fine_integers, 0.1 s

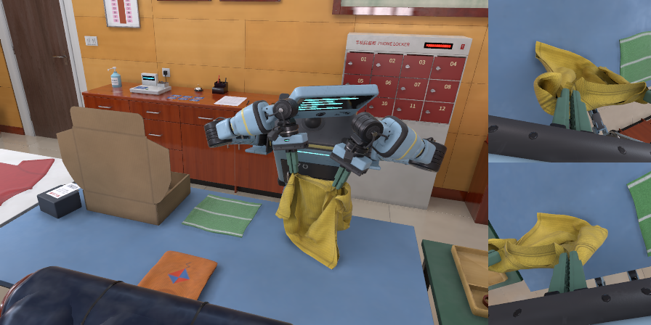R 493 -10 1027, 18 23 -96, -20 -94 -27, 3. L 546 143 1022, -1 -28 -96, -43 -86 26, 4. Base. Camera 1572 163 1536, -87 -28 -41, -32 95 1
49273,-978,102704,-28612,3246,-2177,329,54577,14279,102236,27871,-6357,776,413,0,0,0

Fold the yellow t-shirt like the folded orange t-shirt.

47712,-174,100850,-28478,3786,-1361,600,52953,15004,100239,27910,-6599,-290,0,5,5,0
